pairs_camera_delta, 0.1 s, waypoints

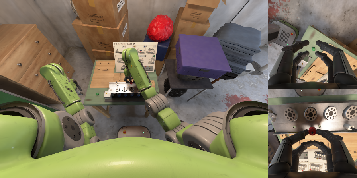R -21 -70 727, 0 46 89, -100 0 0, 16, tips 18 -15 146, 18 16 146, -18 6 143, -18 -5 143. L -429 26 695, 0 46 89, -51 -76 40, 18, tips 19 17 146, 18 -17 146, -18 -17 147, -18 17 146. Base. Head 0 62. Camera 789, 0 -47 -88

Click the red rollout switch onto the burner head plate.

R: position x=-1 y=+3 z=+6 rotation rx=-0.1 ry=-0.2 rz=-0.6 grip=-15 thumb thumb_x=+0 thumb_y=+15 thumb_z=-6 index index_x=+0 index_y=-21 index_z=-9 middle middle_x=+0 middle_y=-11 middle_z=-5 ring ring_x=+0 ring_y=+11 ring_z=-5 | L: position x=+0 y=-1 z=+1 rotation rx=+0.0 ry=+0.1 rz=+0.1 grip=-1 thumb thumb_x=+0 thumb_y=-2 thumb_z=+0 index index_x=+0 index_y=+0 index_z=+0 middle middle_x=+0 middle_y=+0 middle_z=+0 ring ring_x=+0 ring_y=+0 ring_z=+0 | base forward=+1 left=+0 turn_left=+0.0 | head pan=-0.8 tilt=-0.1
